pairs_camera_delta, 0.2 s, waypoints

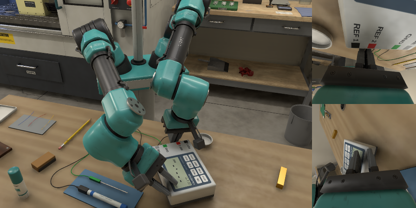R 28 195 618, 75 63 21, -61 78 -13, 20. L 55 101 803, -21 69 69, -95 3 -32, 3. Camera 1411, 1 -84 -54

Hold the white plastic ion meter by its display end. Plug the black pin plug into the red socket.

R: position x=+4 y=+7 z=+6 rotation rx=-0.1 ry=-0.3 rz=+0.3 grip=-2 | L: position x=+1 y=+1 z=-1 rotation rx=-0.1 ry=+0.0 rz=+0.0 grip=+1
